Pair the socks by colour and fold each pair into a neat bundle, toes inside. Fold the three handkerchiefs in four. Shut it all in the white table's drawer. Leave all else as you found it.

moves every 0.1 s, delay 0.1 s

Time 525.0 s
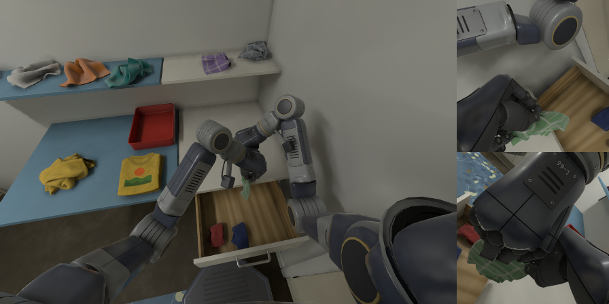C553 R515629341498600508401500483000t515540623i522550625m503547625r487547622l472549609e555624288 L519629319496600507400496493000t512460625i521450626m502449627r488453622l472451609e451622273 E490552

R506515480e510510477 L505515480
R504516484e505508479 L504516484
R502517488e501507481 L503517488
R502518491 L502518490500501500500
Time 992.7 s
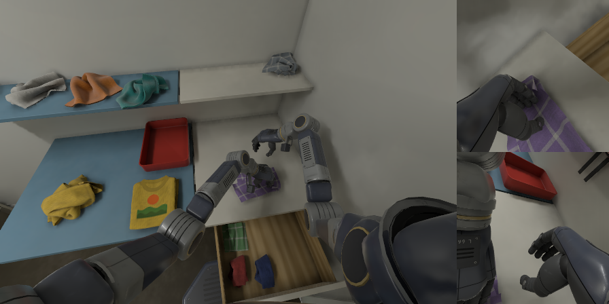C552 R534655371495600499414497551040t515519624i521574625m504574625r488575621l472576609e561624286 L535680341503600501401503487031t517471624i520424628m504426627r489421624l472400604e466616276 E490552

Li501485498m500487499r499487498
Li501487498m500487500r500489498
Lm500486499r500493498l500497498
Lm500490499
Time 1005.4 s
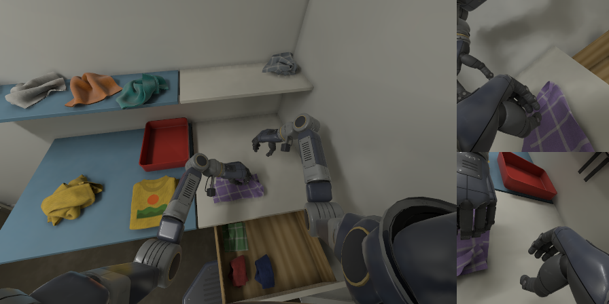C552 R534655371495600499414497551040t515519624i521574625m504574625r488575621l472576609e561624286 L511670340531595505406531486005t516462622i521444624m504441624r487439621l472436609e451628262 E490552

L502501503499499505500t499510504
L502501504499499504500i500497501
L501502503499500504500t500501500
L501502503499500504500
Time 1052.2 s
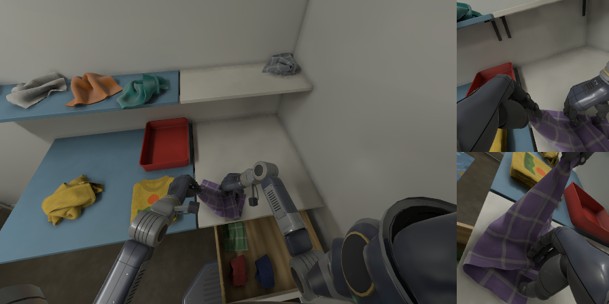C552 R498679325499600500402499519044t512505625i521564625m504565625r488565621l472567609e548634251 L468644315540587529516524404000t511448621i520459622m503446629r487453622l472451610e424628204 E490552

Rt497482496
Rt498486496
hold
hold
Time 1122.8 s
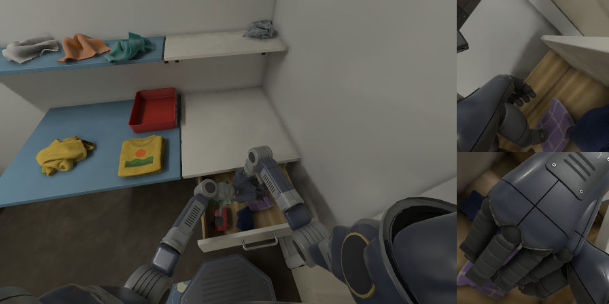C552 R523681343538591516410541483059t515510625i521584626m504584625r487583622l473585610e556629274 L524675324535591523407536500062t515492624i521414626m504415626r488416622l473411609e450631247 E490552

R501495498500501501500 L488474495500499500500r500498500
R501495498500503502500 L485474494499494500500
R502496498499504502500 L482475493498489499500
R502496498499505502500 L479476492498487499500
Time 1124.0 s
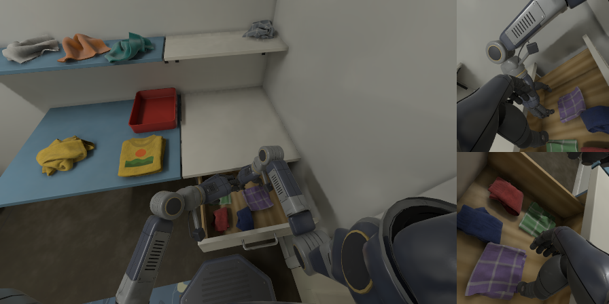C552 R525676340531595506405531502062t515508624i521585626m504585625r487586622l473588609e556630269 L497644316523593530418535454066t515494624i521413626m504413626r487413622l473410609e441632222 E490552

R502501498500513504500 L480486498498488498500
R502501498500515504500 L480487500499488498500
R502501497501515504500 L480487501499489498500
R502502497501515505500 L481487502499489498500
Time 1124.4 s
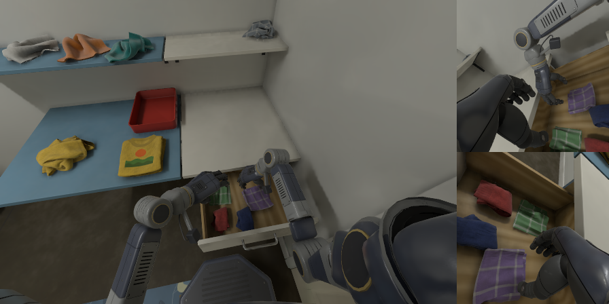C552 R526676340526597500406525522062t515508624i521585626m504585625r487586622l473588609e555631265 L488638316520593531429536439066t515494624i521413626m504413626r487413622l473410609e440631217 E490552

R502502497501515505500 L482487503499489497500
R502502497500514504500 L482488504499489497500
R502502497500514504500 L482489505499488498500
R502502498500515504500 L482490506499488498500
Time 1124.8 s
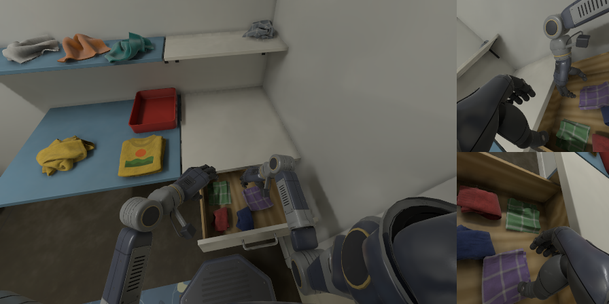C552 R527677339518598496411518542062t515508624i521585626m504585625r487586622l473588609e552632258 L480632317518593533443537427066t515494624i521413626m504413626r487413622l473410609e441630216 E490552

R502502498501515504500 L483490506499489497500
R501503498501514505500 L484490506499489497500
R500503498501514504500 L485490506499489498500
R500503499501515503500 L486492506500489499500
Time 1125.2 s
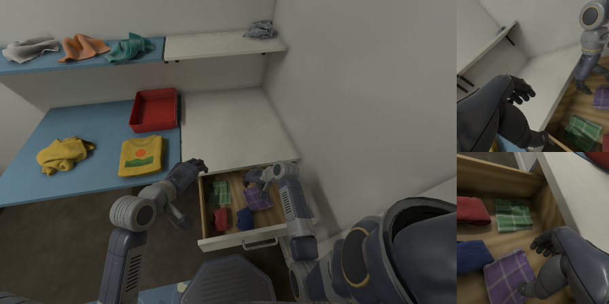C552 R528678338510599493422512562062t515508624i521585626m504585625r487586622l473588609e550633252 L473627321516592534458538418066t515494624i521413626m504413626r487413622l473410609e442631217 E490552

R500504498502515502500 L486492505501490499500
R500504498503515501500 L487492505502491499500
R499504498503515501500 L487492506502491500500
R499505498502515501500 L488493507502491500500
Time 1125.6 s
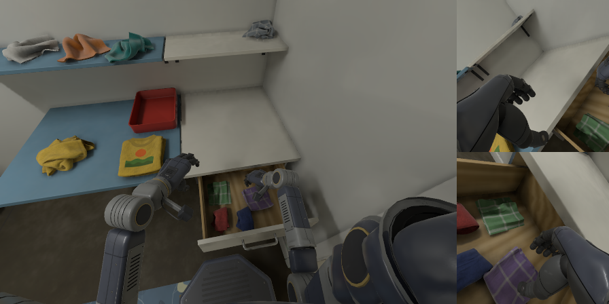C552 R528680338505600495439507579062t515508624i521585626m504585625r487586622l473588609e547632246 L468623323512592538472540413066t515494624i521413626m504413626r487413622l473410609e443631219 E490552

R499506499502515501500 L488493507503491499500
R499507499503515501500 L488493507503491499500
R500507498503515501500 L488494508502491500500
R500507499502514501500 L489494508502491500500
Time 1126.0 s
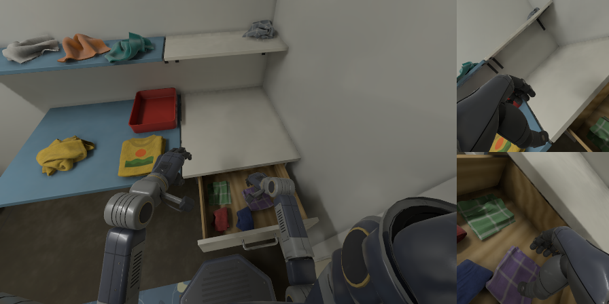C552 R528683337502600497458503591062t515508624i521585626m504585625r487586622l473588609e545631240 L463620327507590543484543411066t515494624i521413626m504413626r487413622l473410609e443631221 E490552

R499507499502514501500 L490494508502492500500
R499508499502514500500 L491496509502492500500
R499508498502513500500 L492497508502492499500
R499506499502510501500 L494497506502494499500
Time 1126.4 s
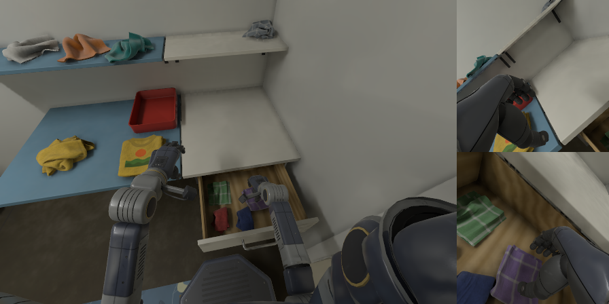C552 R528685337501600500477500597062t515508624i521585626m504585625r487586622l473588609e544630236 L459617331502589545495545411066t515494624i521413626m504413626r487413622l473410609e443632225 E490552

R499504499501508501500 L495497504501496500500
R499502499 L497499502501498500500
R499501499
hold
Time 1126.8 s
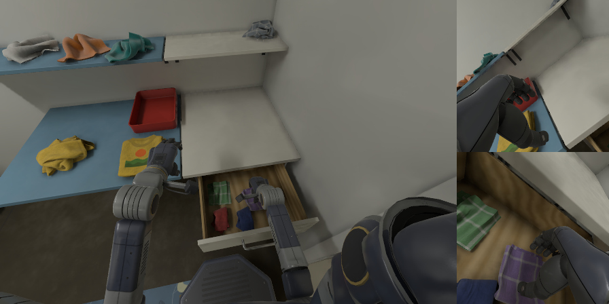C552 R528687337499600501489499599062t515508624i521585626m504585625r487586622l473588609e543630234 L457616334500588547501547412066t515494624i521413626m504413626r487413622l473410609e444632227 E490552

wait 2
R499500500 L498501499
L497502499
R499501500
hold
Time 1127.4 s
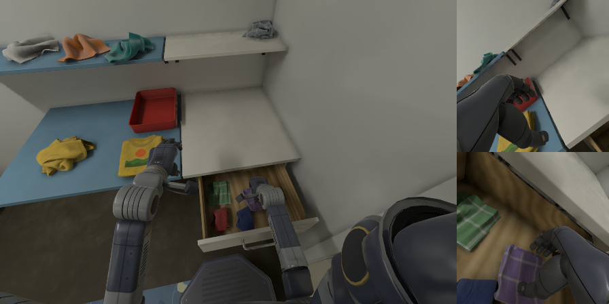C552 R528687337500600501488499599062t515508624i521585626m504585625r487586622l473588609e543630234 L457616334500588547501547412066t515494624i521413626m504413626r487413622l473410609e444632226 E490552

hold
hold
R497503500500499500500t501504500i500499500m500499500r500496500l500496500
R495506500500497500500t501518499i500492500m500496500
R494509500501496500500t500505500i500498500m500499500
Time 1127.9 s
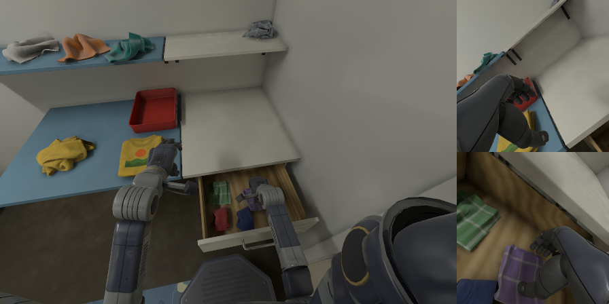C552 R528688337500600501488499599062t515509624i521585626m504585625r487586622l473588609e543630234 L457616334500588547501547412066t515494624i521413626m504413626r487413622l473410609e444632226 E490552

R494512499501495500500t501518497i500489499m500493499
R494513499500494499500t500493500i500501500m500499500
R495513500500494500500
R496514500
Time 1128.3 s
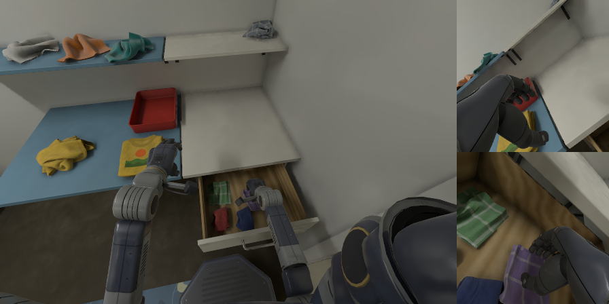C552 R526692337500600502481498598041t516523623i521577625m504580625r488582622l473584609e544630236 L457616334500588547501547412066t515494624i521413626m504413626r487413622l473410609e444632226 E490552

R497514499500499500500
R497513499
R497513499
R498511499
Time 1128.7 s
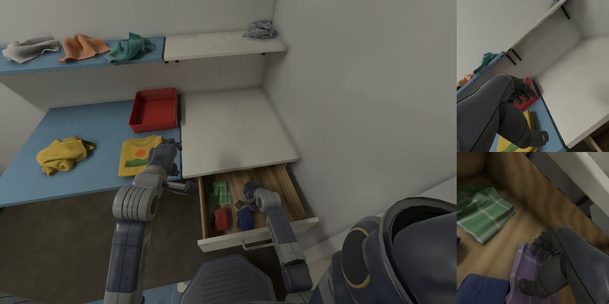C552 R525699338499600502477498597054t515513624i521581626m504581625r488582622l473584609e545631237 L457616334500588547501547412066t515494624i521413626m504413626r487413622l473410609e444632226 E490552

R498508499
R499504499
R499502499
hold
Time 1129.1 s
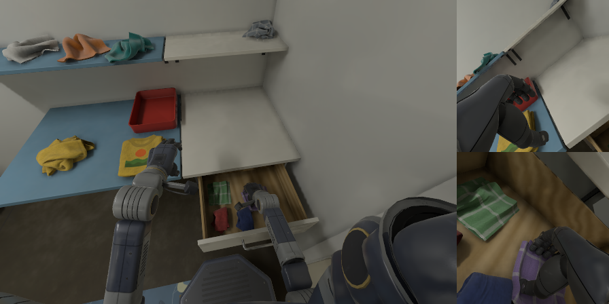C552 R524702337499600502477498597054t515513624i521581626m504581625r488582622l473584609e545631238 L457616334500588547501547412066t515494624i521413626m504413626r487413622l473410609e444632226 E490552

hold
Rt500499500
R499501500
R499502500
hold
R498502499
hold
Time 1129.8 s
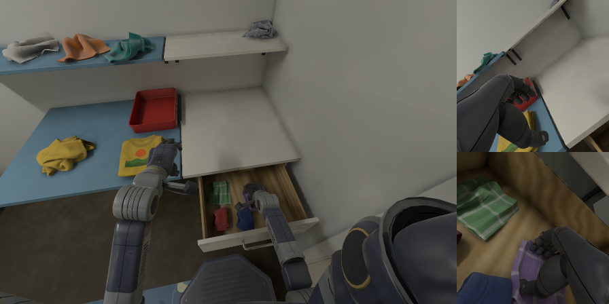C552 R524703338499600502477498597054t515513624i521581626m504581625r488582622l473584609e545631238 L457616334500588547501547412066t515494624i521413626m504413626r487413622l473410609e444632226 E490552

Rt500499501
R499502499
hold
hold
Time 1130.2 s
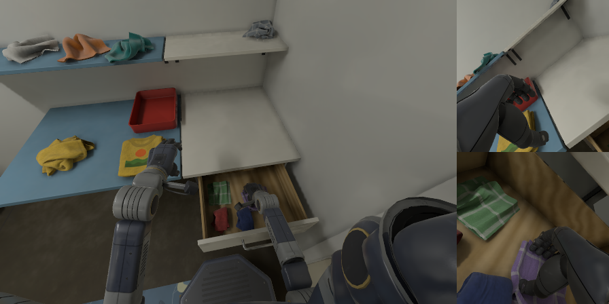C552 R524703338499600502477498597054t515513625i521581626m504581625r488582622l473584609e545631238 L457616333500588547501547412066t515494624i521413626m504413626r487413622l473410609e444632226 E490552

Rt499498500
hold
R499502501
R498502503
R498502506
R497502509i500499499r500497500l500498500
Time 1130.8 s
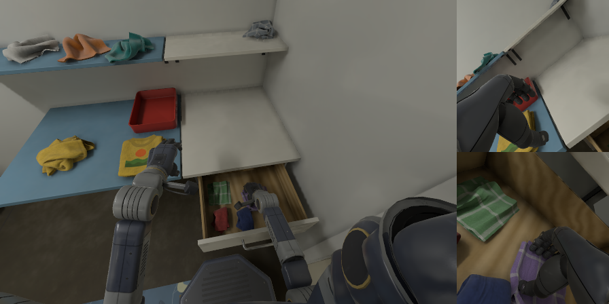C552 R524703339499600501477499597056t515510625i521581626m504581625r488582622l473584609e546631239 L457616334500588547501547412066t515494624i521413626m504413626r487413622l473410609e444632226 E490552

R497502511t501508499i500496499m500499500r500494500l500494500
R497502513t501516498i500493499m500497499
R496502513t502523496i500490499m500495499r500496500
R495502513t501515498m500494500r500495500l500496500
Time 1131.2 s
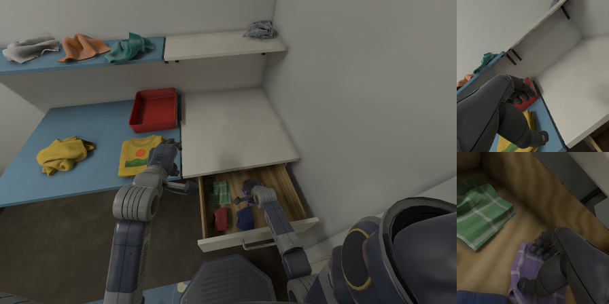C552 R523703344499600501477499597044t515519624i521576625m504579624r488577622l473578609e548632244 L457616334500588547501547412066t515494624i521413626m504413626r487413622l473410609e444632226 E490552

R494501512t500505499i500495500r500494500l500494500
R493501512t500498501m500496501r500493500l500493500
R491502511t499496502r500494500l500494500
R490502510i500500501l500496500
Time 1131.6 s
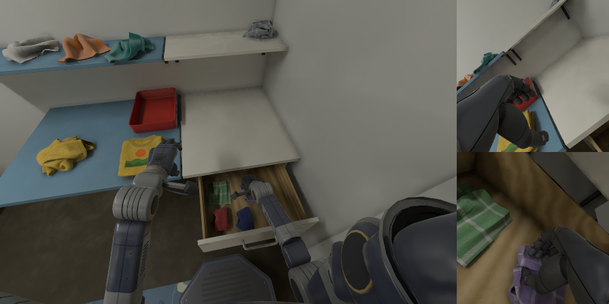C552 R521703350500600502477498597028t516528623i521568624m504572624r488570622l473572609e550633251 L457616334500588547501547412066t515494624i521413626m504413626r487413622l473410609e444632226 E490552

R489503508t500498501m500500501r500497500l500497500
R487503506m500499500r500497500l500498500
R486503504l500498500
R486503501t501500500m500499500r500498500l500498500
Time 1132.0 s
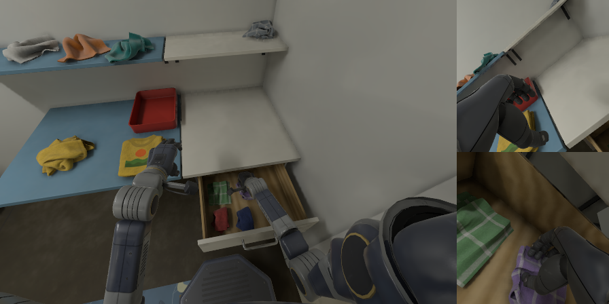C551 R516703353500600502477498597030t514524624i521568625m504570625r488566622l473568609e552632257 L457616334500588547501547412066t515494624i521413626m504413626r487413622l473410609e444632226 E490552

R486503498
R486503497
R488503497
R490503497t501499500
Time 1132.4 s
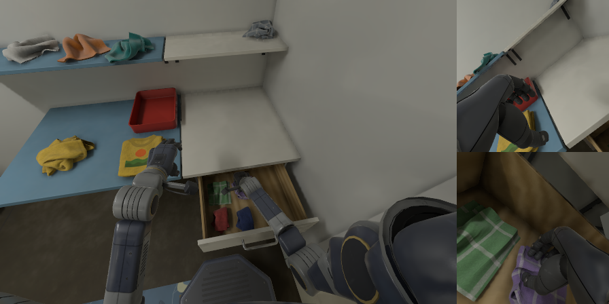C552 R511703354500600502477498597030t514524624i521568625m504570625r488564622l472566609e552632260 L457616334500588547501547412066t515494624i521413626m504413626r487413622l473410609e444632226 E490552

R493504497
hold
hold
hold
Rt499486501i500514501m500513501r500511500l501514500
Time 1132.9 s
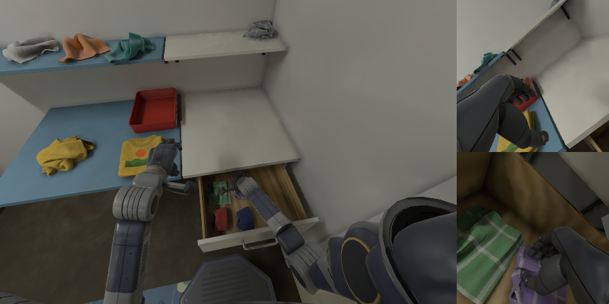C552 R509703353499600502477498597030t514524624i521568625m504570625r488564622l472566609e552632261 L457616334500588547501547412066t515494624i521413626m504413626r487413622l473410609e444632226 E490552

Rr500512500l502512500
Ri500514500m500513500r500512500l501511500
Rt500492500m500506500r500512500l500506500
R500504497
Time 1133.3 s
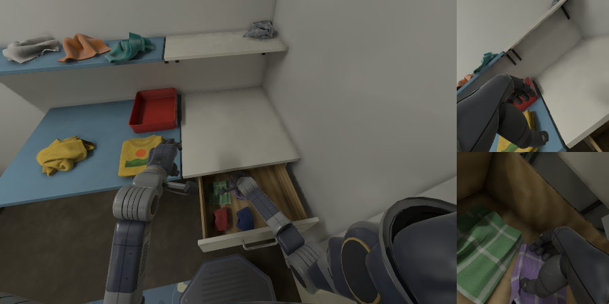C552 R509703353499600502477498597052t513515624i521582626m504582625r488577622l474579609e552632261 L457616334500588547501547412066t515494624i521413626m504413626r487413622l473410609e444632226 E490552

Rl499504500
Rl499504500
Rl499504500
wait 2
R500500497
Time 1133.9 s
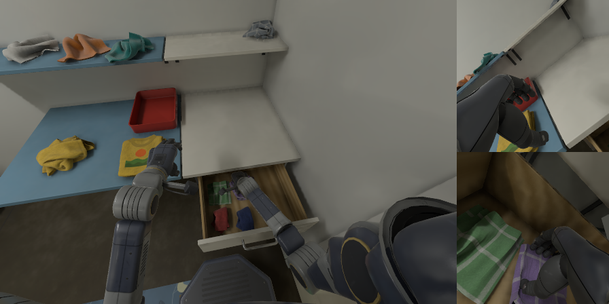C552 R509703353499600502477498597055t513514624i521584625m504583625r488584622l472587609e552632261 L457616334500588547501547412066t515494624i521413626m504413626r487413622l473410609e444632226 E490552

R500497497
R499492498
R499488499
R500487498
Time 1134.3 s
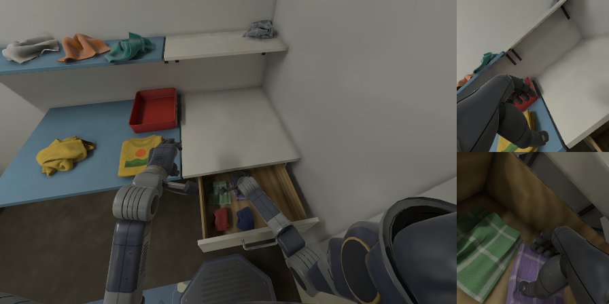C552 R509701352499600502477498597059t513510624i521584625m504584625r488584622l472587609e552632260 L457616333500588547501547412066t515494624i521413626m504413626r487413622l473410609e444632226 E490552

R501488496
R501490496
hold
hold
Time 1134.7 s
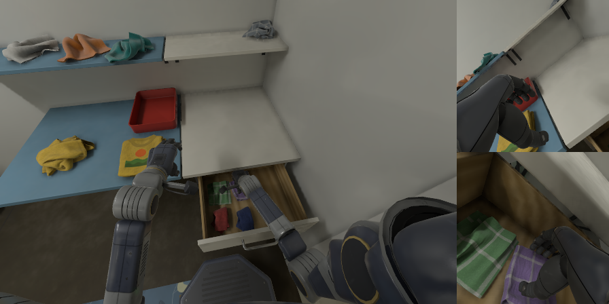C552 R509696351499600502477498597059t513510624i521584625m504584625r488584622l472587609e552632257 L457616333500588547501547412066t515494624i521413626m504413626r487413622l473410609e444632226 E490552

R499500496500498500500
R498500493500496500500
R498500491500495500500
R498501490500494500500
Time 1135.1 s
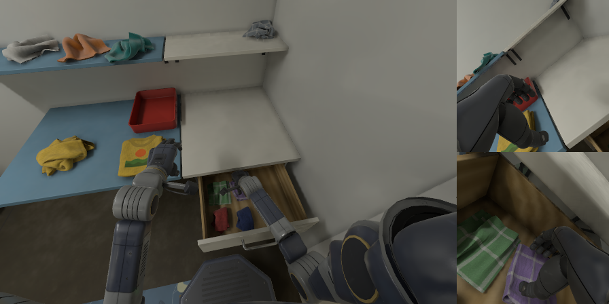C552 R509696350499600501474498597059t513510624i521584625m504584625r488584622l472587609e551632255 L457616333500588547501547412066t515494624i521413626m504413626r487413622l473410609e444632226 E490552

R498503490501495500500
R498505492501496500500
R499508494
R499511496
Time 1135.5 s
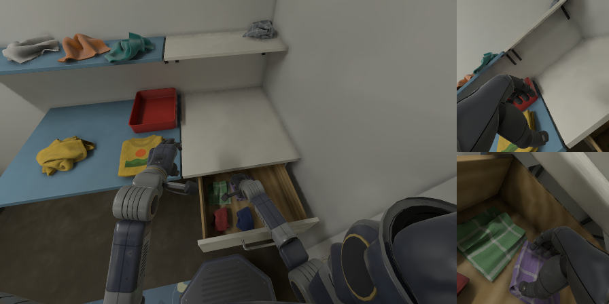C552 R509697346499600502467498594059t513510624i521584625m504584625r488584622l472587609e551633251 L457616333500588547501547412066t515494624i521413626m504413626r487413622l473410609e444632226 E490552

R499512497
R498511499
R498509499
R499506499
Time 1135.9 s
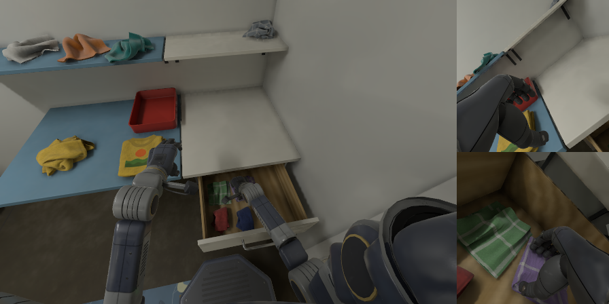C552 R509702345499600502466498594059t513510624i521584625m504584625r488584622l472587609e551633252 L457616334500588547501547412066t515494624i521413626m504413626r487413622l473410609e444632226 E490552

R499504499
hold
hold
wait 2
R499495499t503498500i500502500m500502500r500502500l500501500
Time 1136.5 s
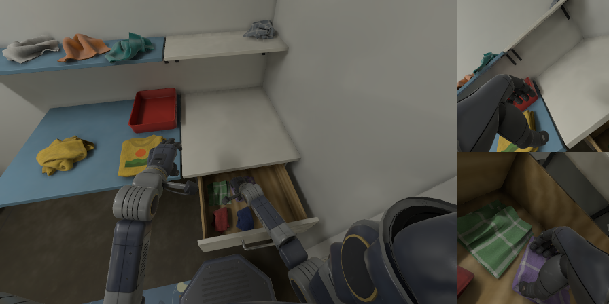C552 R509703345499600502466498594060t513510624i521584625m504584625r488584622l472587609e551633252 L457616334500588547501547412066t515494624i521413626m504413626r487413622l473410609e444632226 E490552

R499487498
R500481496501501500500
R502477493501502500500t500499500
R505475487501503500500t499500500
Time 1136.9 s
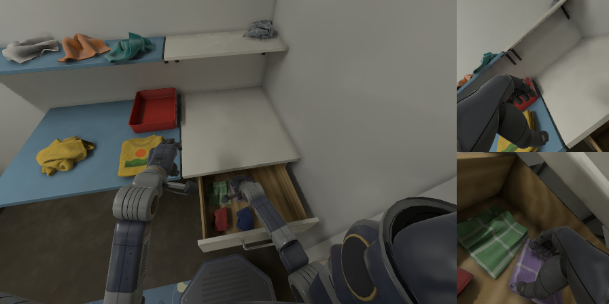C552 R509696344499600503467497594063t516508624i521586625m504586625r487586622l472588609e550632249 L457616333500588547501547412066t515494624i521413626m504413626r487413622l473410609e444632226 E490552

R509475482502504500500
R509474483503503501500
R508472487503502501500
R508470490504502500500
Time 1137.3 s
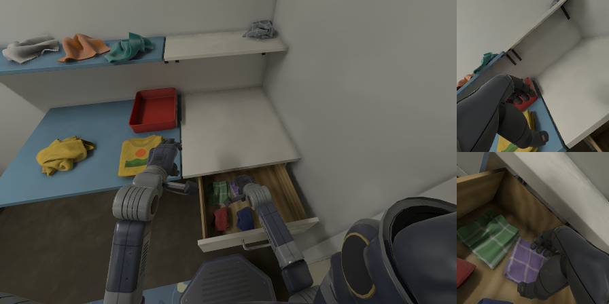C552 R513684338498600506472493596063t515508624i521586625m504586625r487586622l472588609e547631238 L457616334500588547501547412066t515494624i521413626m504413626r487413622l473410609e444632226 E490552

R508470491504502500500
R507469493503501501500
R507469495503501501500
R507469498504501501500
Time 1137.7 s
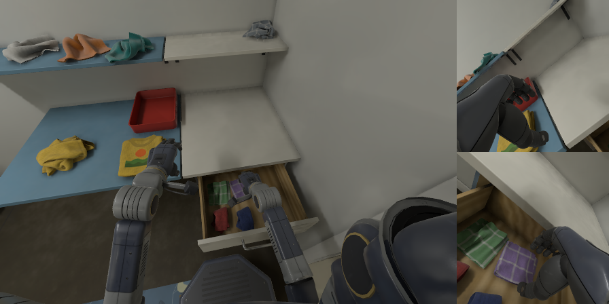C552 R517670335497599512474488596063t515508624i521586625m504586625r487586622l472588609e545629230 L457616334500588547501547412066t515494624i521413626m504413626r487413622l473410609e444632226 E490552

R506469500505500501500
R506469501506500501500
R506468503506500502500
R507468504506500502500
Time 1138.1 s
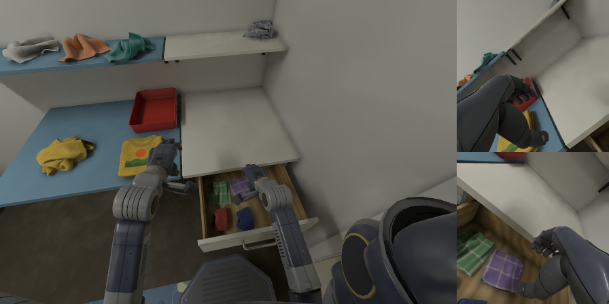C552 R520656335495598520475479595063t515508624i521586625m504586625r487586622l472588609e545628226 L457616334500588547501547412066t515494624i521413626m504413626r487413622l473410609e444632226 E490552

R506469505506500501500
R505470505506500501500
R505471506507500502500
R504472509508500502500
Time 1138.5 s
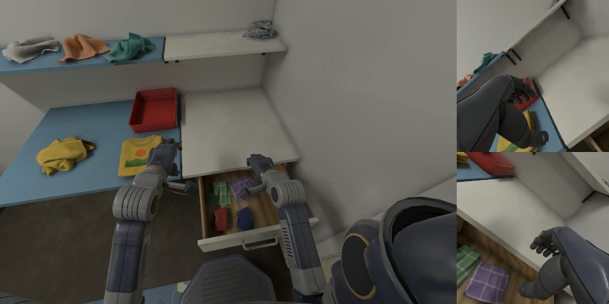C552 R523644338493596528476471593063t515508624i521586625m504586625r487586622l472588609e545628228 L457616334500588547501547412066t515494624i521413626m504413626r487413622l473410609e444632226 E490552

R504473512508499502500
R503476515508499502500
R501479516507499502500
R500483514506500501500
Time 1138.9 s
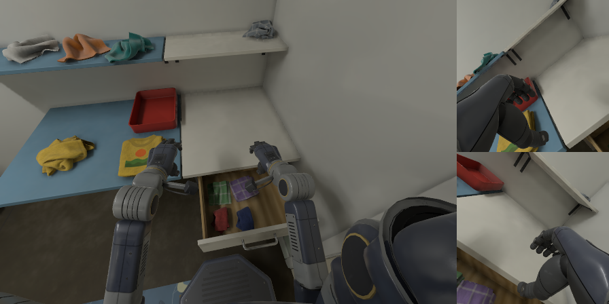C552 R525632344489591539476459588063t515508624i521586625m504586625r487586622l472588609e545630232 L457616334500588547501547412066t515494624i521413626m504413626r487413622l473410609e444632226 E490552

R500488511505500501500
R499494505
hold
hold
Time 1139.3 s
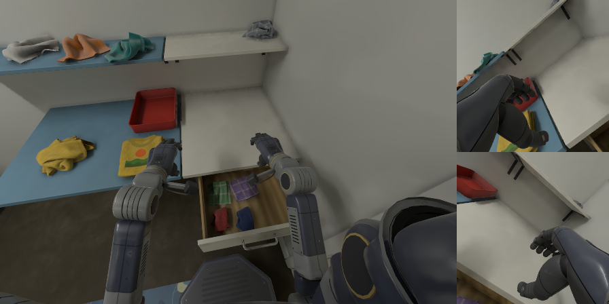C552 R526626349487588545476453585063t515508624i521586625m504586625r487586622l472588609e546631237 L457616333500588547501547412066t515494624i521413626m504413626r487413622l473410609e444632226 E490552

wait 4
R498498499e497498499 L499498499
R498492499e497492499 L499492499e500492503
R499484499e498484499 L499484499e500484502
R499478499e499479500 L498478499e500480504
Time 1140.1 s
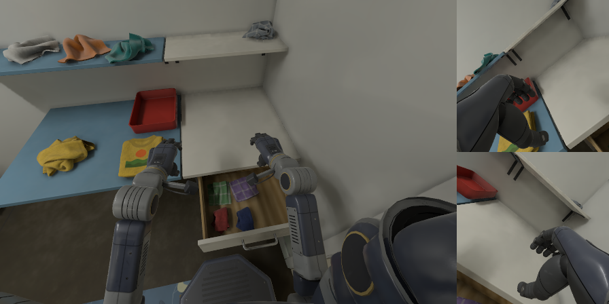C552 R525625349487588545476453585063t515508624i521586625m504586625r487586622l472588609e546630237 L457615334500588547501547412066t515494624i521413626m504413626r487413622l473410609e444631226 E490552

R498474499e500479503 L498475499e501479507
R498475499e500480503 L499476499e501480506
R499478499e500480501 L498479499e500480504
R498481499e499480499 L499481499e500480502
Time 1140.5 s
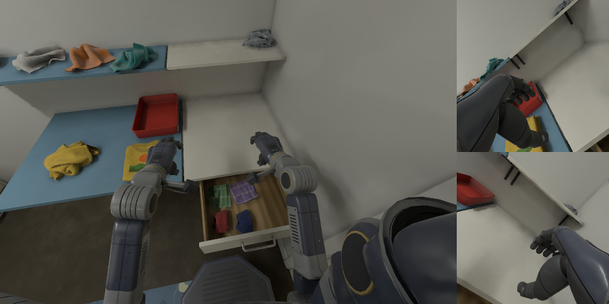C553 R525625346488588545477453585063t515508624i521586625m504586625r487586622l472588609e544631235 L456615332500588547500547412066t515494624i521413626m504413626r487413622l473410609e442633226 E490552

R498483499e499479498 L499483499e499480500
R499489499e498480495 L498489499e499481496
hold
hold
